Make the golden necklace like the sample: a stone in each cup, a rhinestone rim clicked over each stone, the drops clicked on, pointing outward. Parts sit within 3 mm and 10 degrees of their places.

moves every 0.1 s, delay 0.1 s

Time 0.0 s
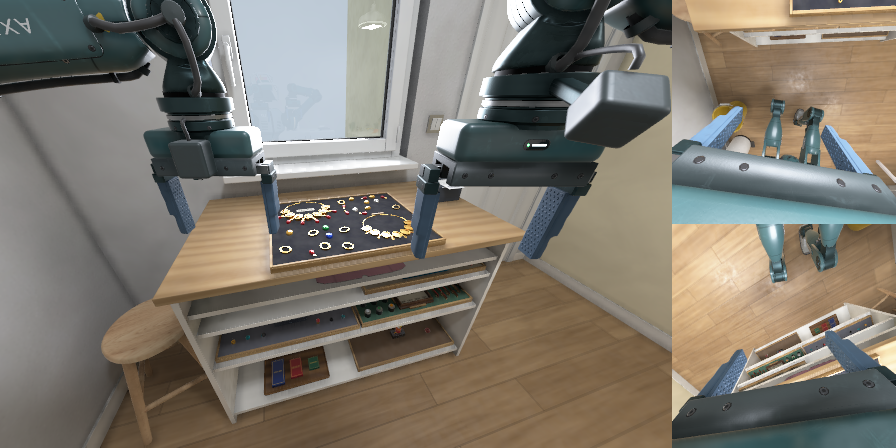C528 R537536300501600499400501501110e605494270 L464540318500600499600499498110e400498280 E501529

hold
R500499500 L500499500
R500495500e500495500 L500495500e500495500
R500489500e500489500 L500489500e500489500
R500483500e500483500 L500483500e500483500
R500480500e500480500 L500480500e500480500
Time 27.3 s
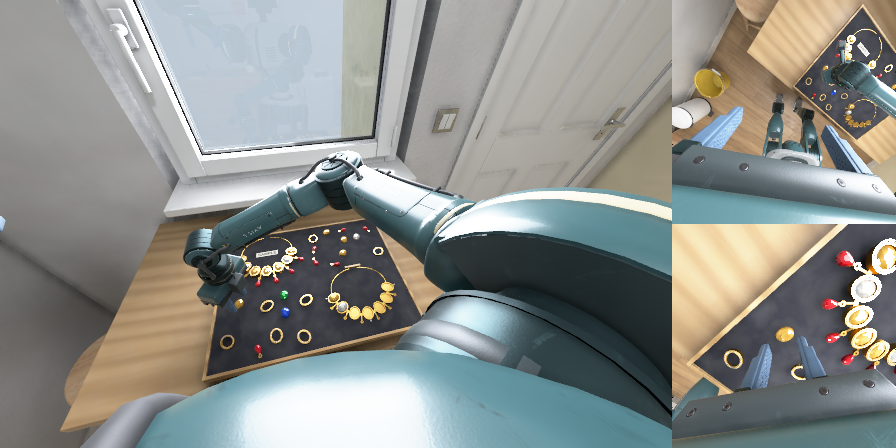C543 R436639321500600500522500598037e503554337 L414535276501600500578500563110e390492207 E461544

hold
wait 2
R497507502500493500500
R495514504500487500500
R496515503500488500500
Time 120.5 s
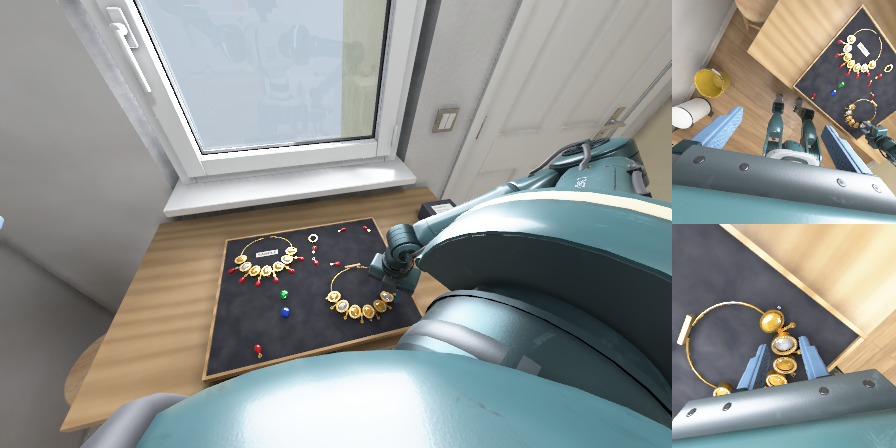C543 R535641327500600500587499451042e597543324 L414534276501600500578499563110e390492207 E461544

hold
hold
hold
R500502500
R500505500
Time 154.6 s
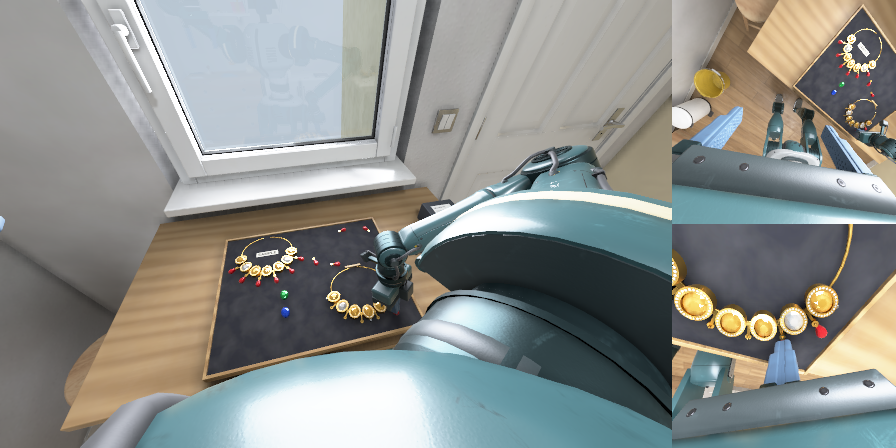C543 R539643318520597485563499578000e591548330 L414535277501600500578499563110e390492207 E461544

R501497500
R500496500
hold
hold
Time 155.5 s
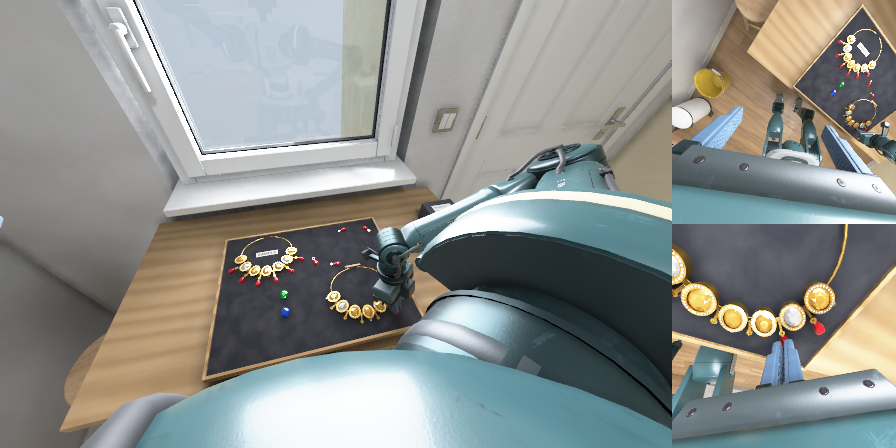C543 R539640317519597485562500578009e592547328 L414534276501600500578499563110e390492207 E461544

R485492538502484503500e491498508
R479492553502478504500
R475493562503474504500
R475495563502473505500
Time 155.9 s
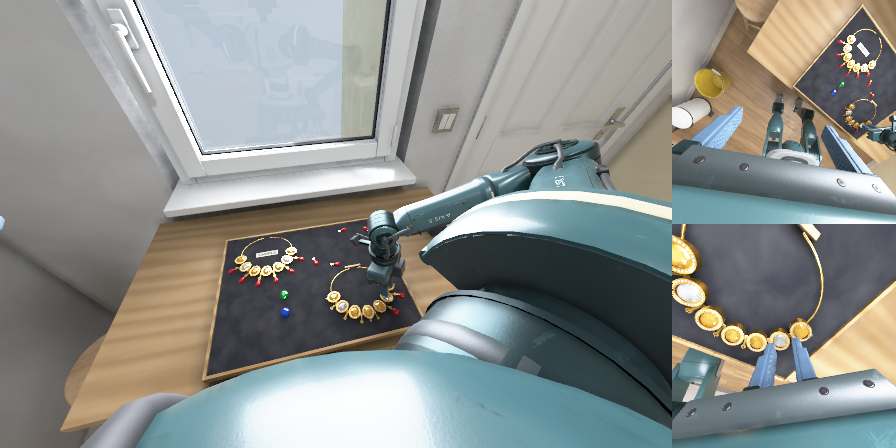C543 R533637332517598491545500589023e589546331 L414535276501600500578499563110e390492207 E461544

R474497564502473506500
R474499564501473506500
R474501563501473506500e472504516
R475504563500473506500
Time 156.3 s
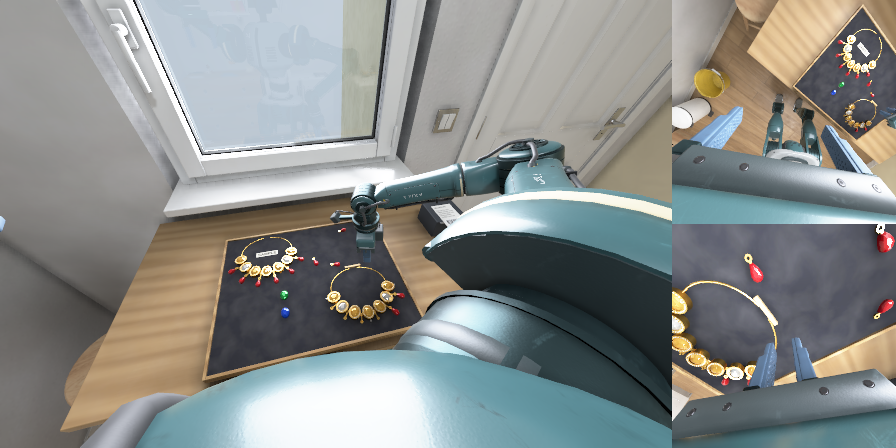C543 R522635359511599499508500600023e581549337 L414535276501600500578499563110e390492207 E461544

R476505561500473505500
R477507556500475505500
R481506545500480504500
R487505532499486503500
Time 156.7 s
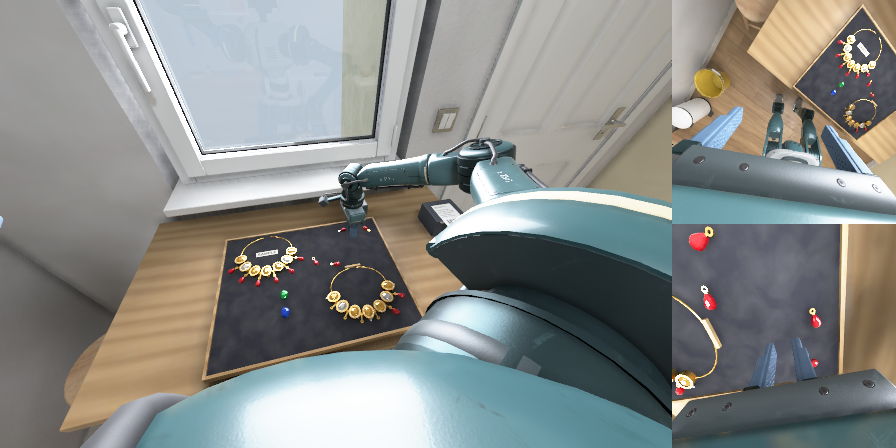C543 R512637384503600501471500596023e566552343 L414534276501600500578499563110e390492207 E461544

R493503517500492502500
R497502507500496501500
hold
hold
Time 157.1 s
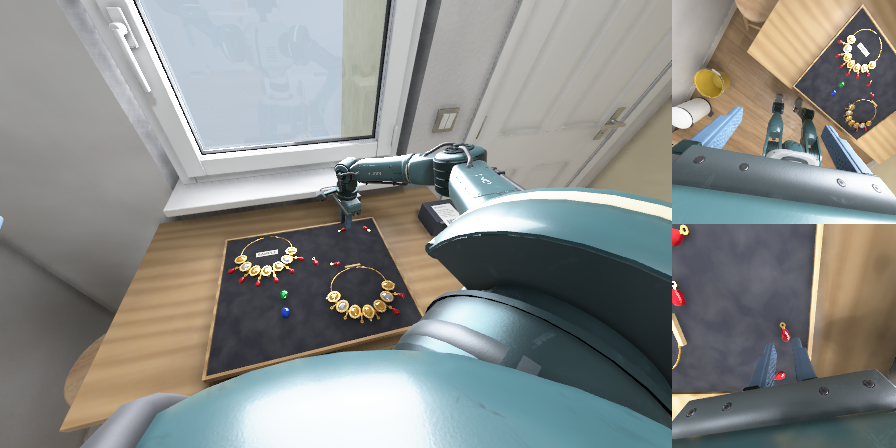C543 R508638393500600500457500591023e558554345 L414534276501600500578499563110e390492207 E461544

hold
hold
hold
R497507499
R494513499500499500500
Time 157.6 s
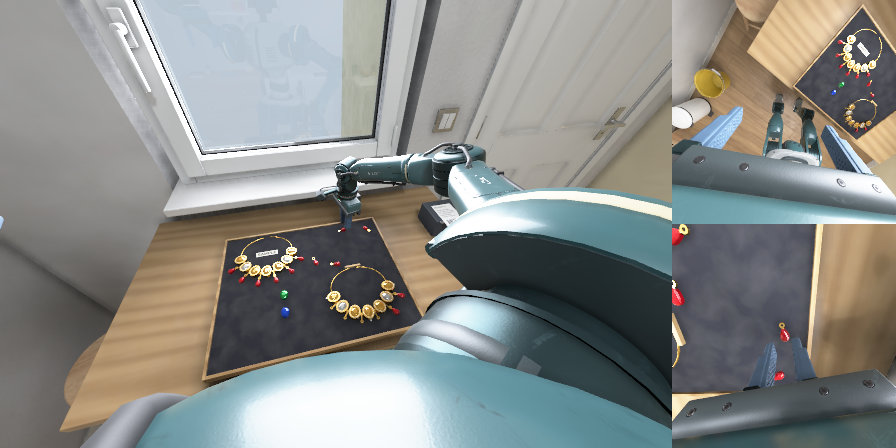C543 R508638393500600500457500590023e558555345 L414534276501600500578499563110e390492207 E461544

R493515499
R496511500
R498507500
R500504500
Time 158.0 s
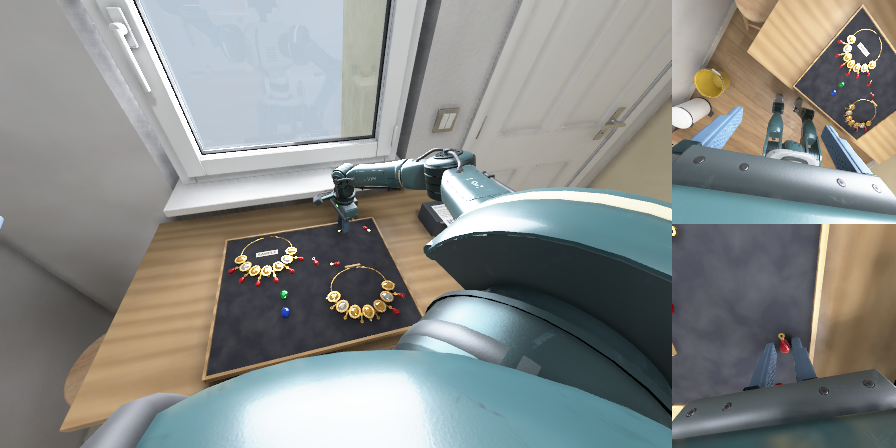C543 R506643393500600500456500590023e555557345 L414534276501600500578499563110e390492207 E461544

hold
hold
hold
R500500500500500500477
hold
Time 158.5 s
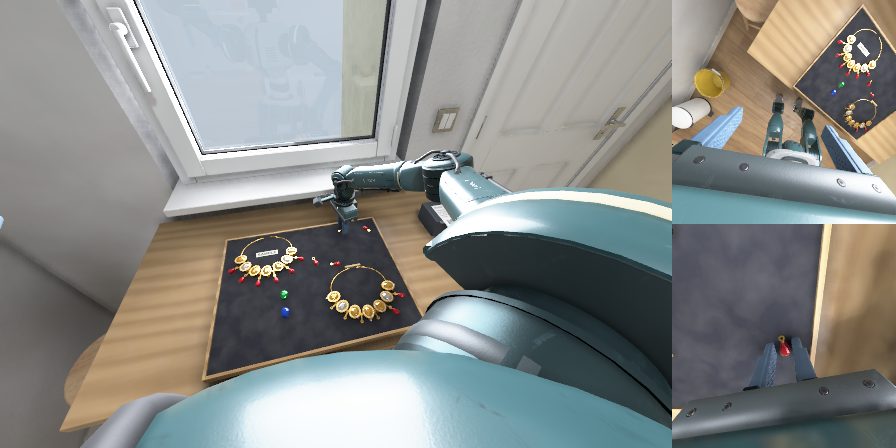C543 R506645393500600500456500590023e554558345 L414534276501600500578499563110e390492207 E461544

hold
hold
hold
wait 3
R500493500
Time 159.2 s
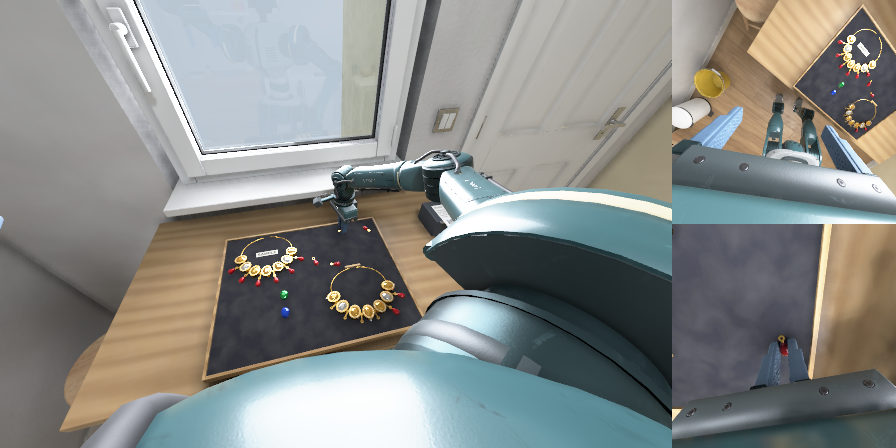C543 R506645393500600500456500590013e554558345 L414534276501600500578499563110e390492207 E461544

R500487499
R503484492500504500500
R506487481500510500500
R510489465500519500500
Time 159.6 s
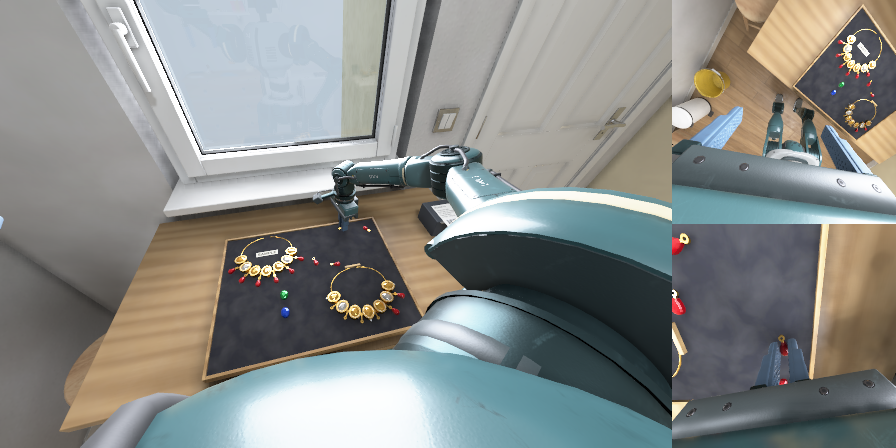C543 R506640391500600500460500592013e557556345 L414534276501600500578499563110e390492207 E461544

R513491450500527500500
R516493442500532500500
R516495440499533500500
R516497441499532500500
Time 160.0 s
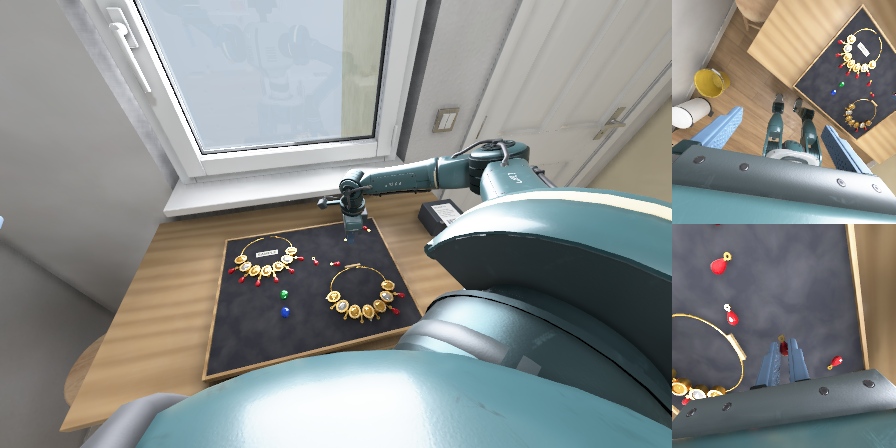C543 R512636370500600501498499600013e572551340 L414534276501600500578499563110e390492207 E461544

R516499441499532500500
R517501440500533500500
R517502440500533500500
R516503440499533500500
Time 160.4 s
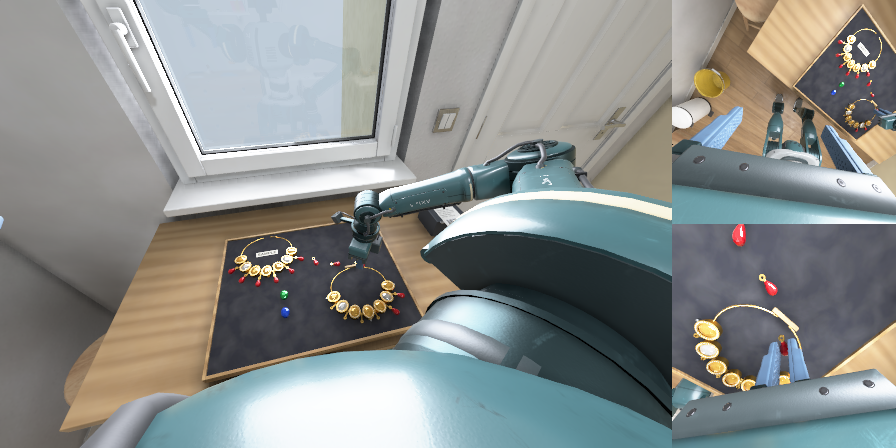C543 R519635345500600501543499590013e585548334 L414534276501600500578499563110e390492207 E461544

R515505441499533501500
R515506443499532501500
R515507446500530500500
R512506457500524500500
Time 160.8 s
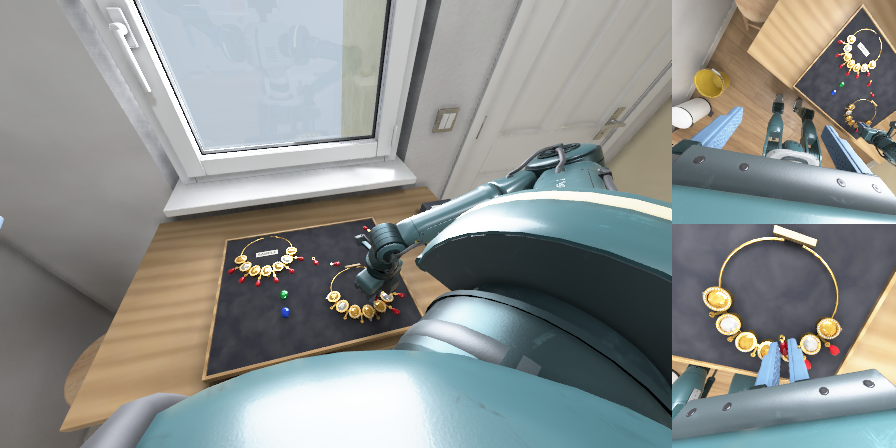C543 R525637321500600500579500561013e592547329 L414534276501600500578499563110e390492207 E461544

R508504469499518500500
R504502483499510500500
R502501493500504500500
hold
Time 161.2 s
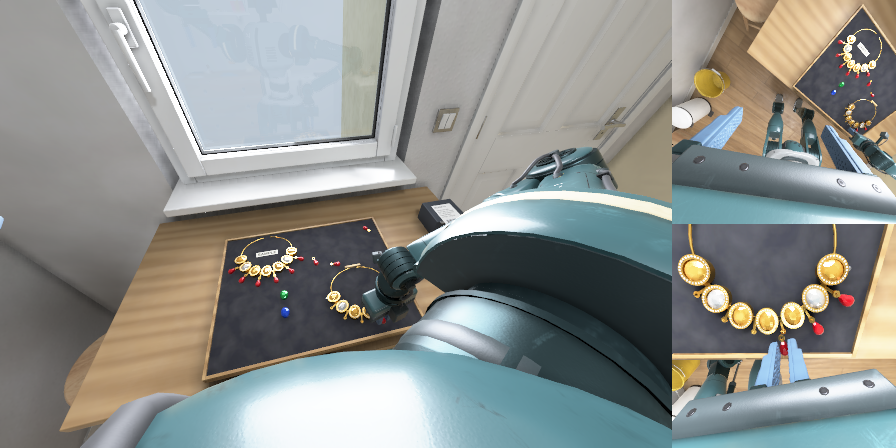C543 R528638309500600500590500543013e593548327 L414534276501600500578499563110e390492207 E461544

hold
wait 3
R501505500e495500503
R501509500
R501510501
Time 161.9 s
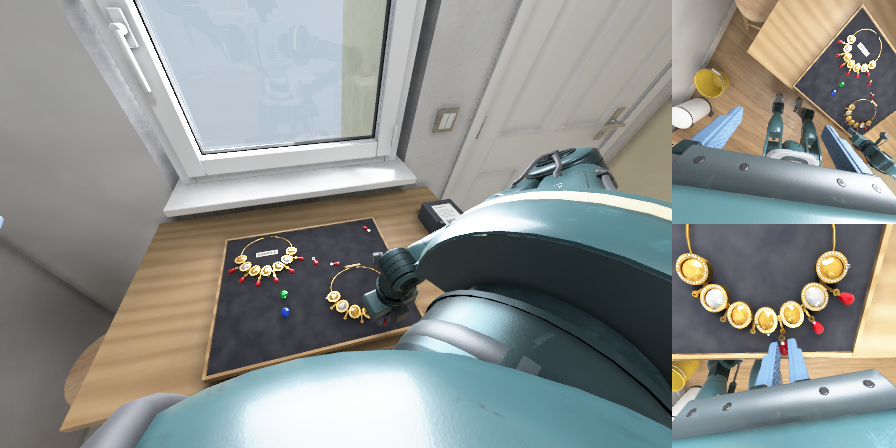C543 R529639309500600500591500542013e592548328 L414534276501600500578499563110e390492207 E461544

R501508500
R500505500500499500500
R500504500
R500504500
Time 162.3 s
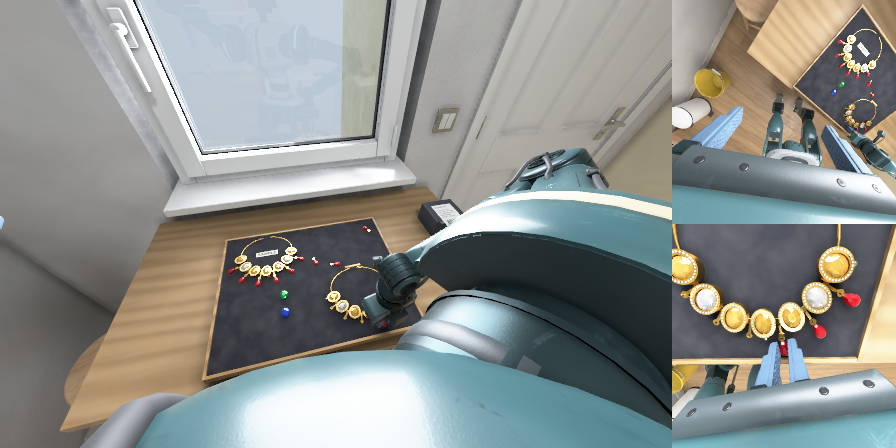C543 R529643309500600500590500543013e591550329 L414534276501600500578499563110e390492207 E461544

R501504500
hold
R500501500
hold
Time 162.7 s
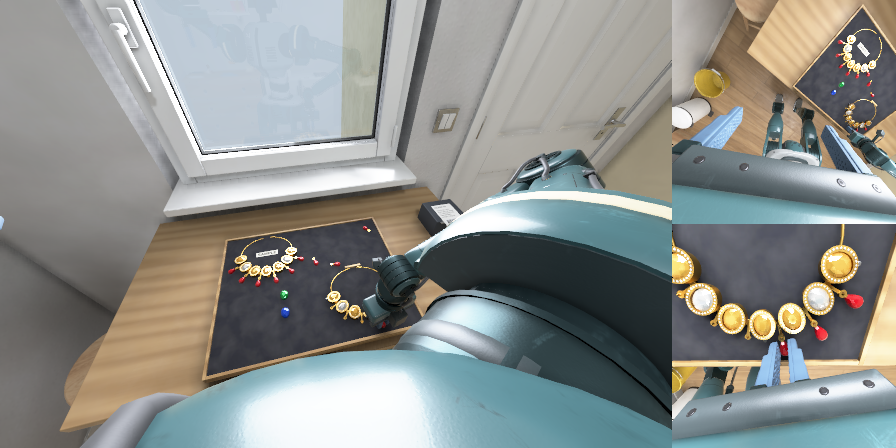C543 R529644310500600500590500543013e591550329 L414534276501600500578499563110e390492207 E461544

hold
R500501500500500500510
R500501500500500500507
hold
hold
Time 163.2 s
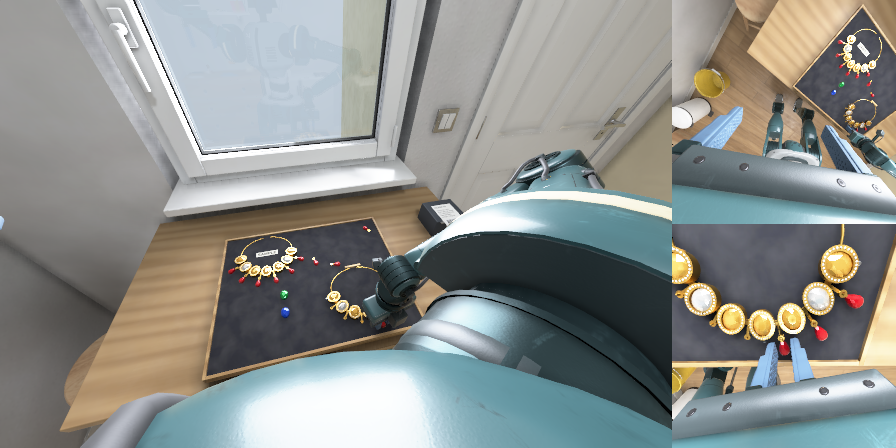C543 R529644310500600500590500543020e591550329 L414534276501600500578499563110e390492207 E461544

R500497500498500499500
R500493500495500498500
R500492501492500496500
R500493501488500494500
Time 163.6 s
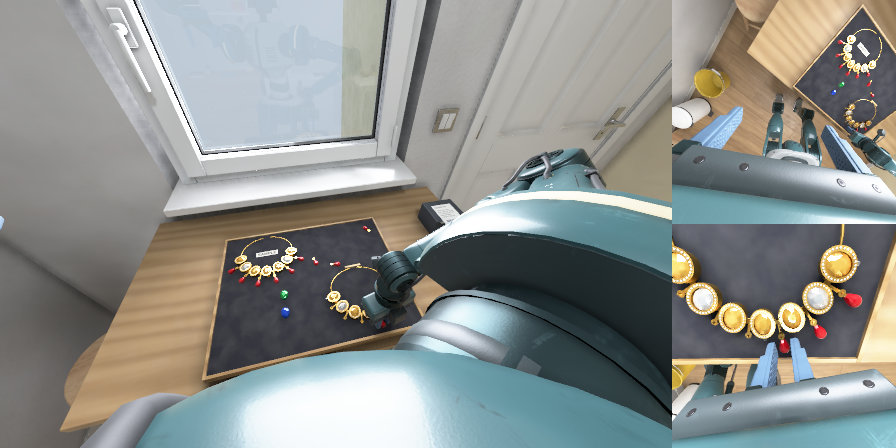C543 R529643309502600496590500543020e591550329 L414534276501600500578499563110e390492207 E461544

R499496500487500494500
R499498500489500495500
R500499499493500497500
hold
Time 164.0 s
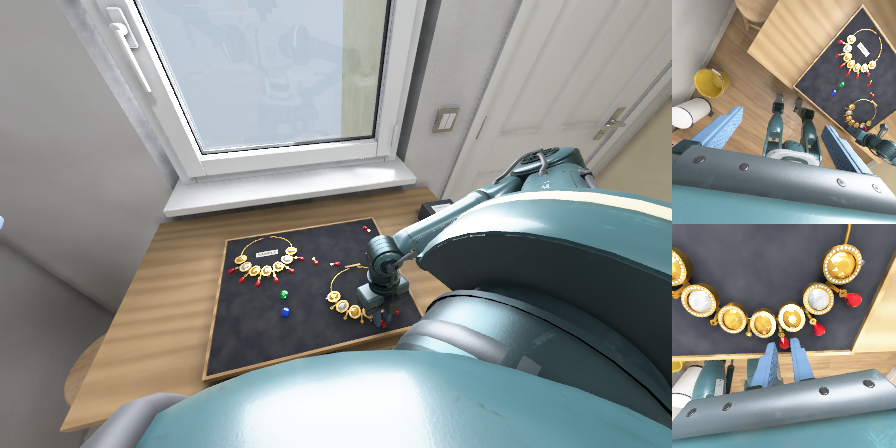C543 R529641310510597479590500543020e589550331 L414534276501600500578499563110e390492207 E461544

R500500500
hold
hold
R500500500500500500481
hold
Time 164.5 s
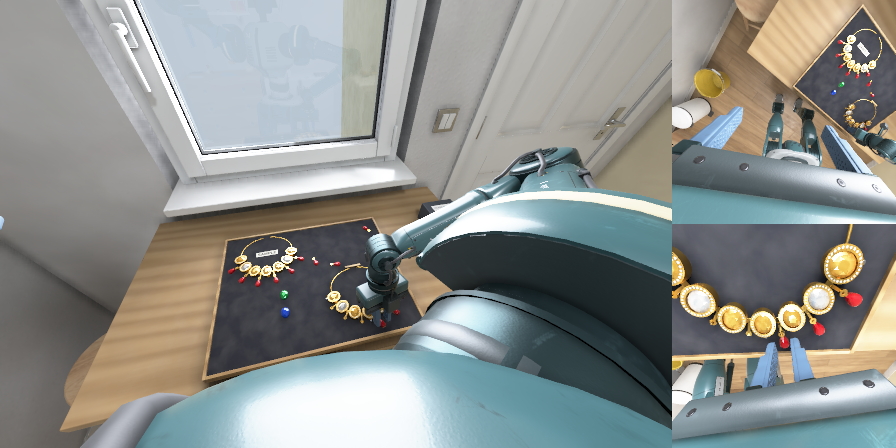C543 R529641310510597478590500543019e588550331 L414534276501600500578499563110e390492207 E461544

hold
hold
hold
hold
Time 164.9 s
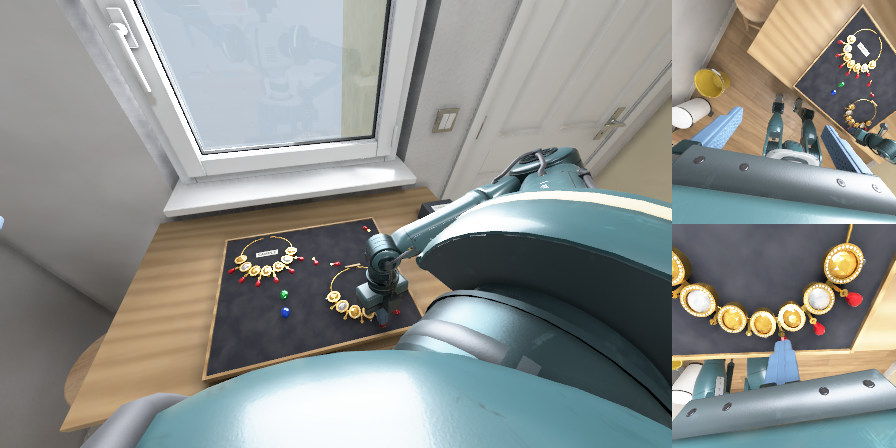C543 R529641310510597478590500543000e588550331 L414534276501600500578499563110e390492207 E461544

R500501500
R500503500
R500506500
R500509500
R500509500
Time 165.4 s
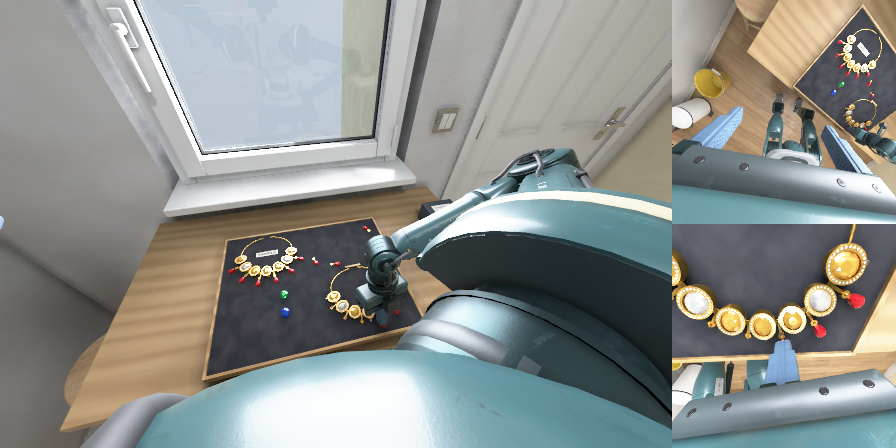C543 R529642310510597478590500543000e588551331 L414534276501600500578499563110e390492207 E461544

R500511500
R501512500
R500512500
R500508500
R500500500
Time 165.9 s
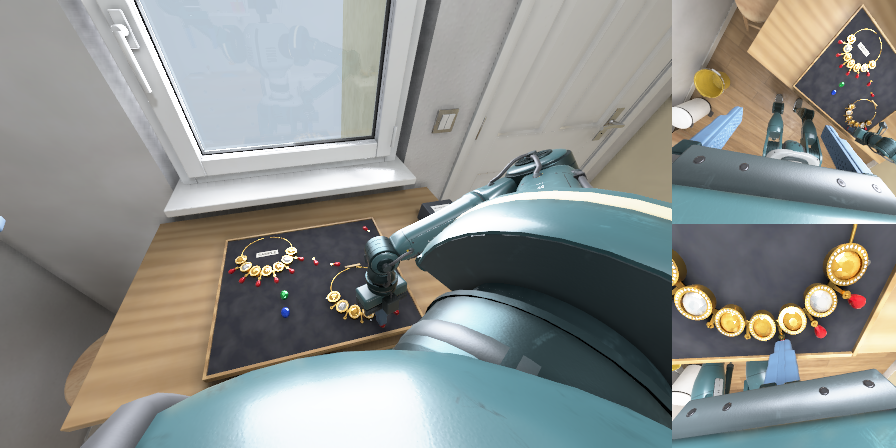C543 R529643310511597478590500543000e587551332 L414535276501600500578499563110e390492207 E461544

R500496500
hold
hold
hold
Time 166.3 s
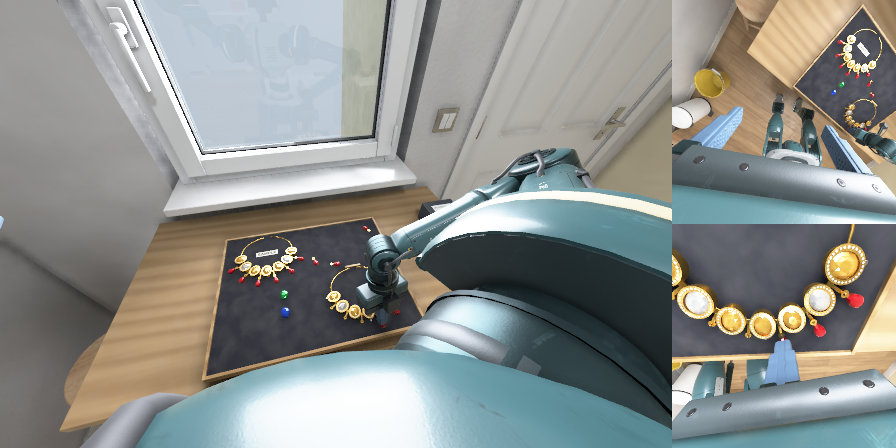C543 R529642310510597478590500543000e588550331 L414534276501600500578499563110e390492207 E461544

hold
R500496500500500500529
R500492501
R495490508501497500500
R489490519503492501500
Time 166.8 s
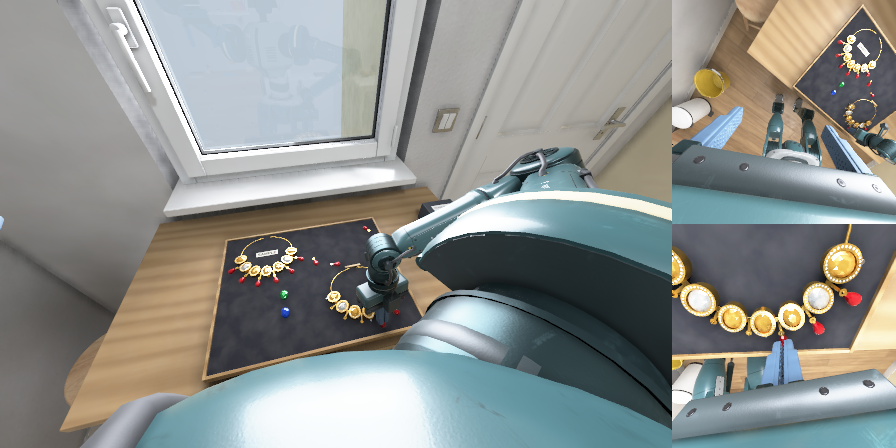C543 R529640310510597478590500543008e588550331 L414534276501600500578499563110e390492207 E461544

R479490535505485503500
R471490548506480504500
R467493555506477505500
R466498557506476506500e475501515
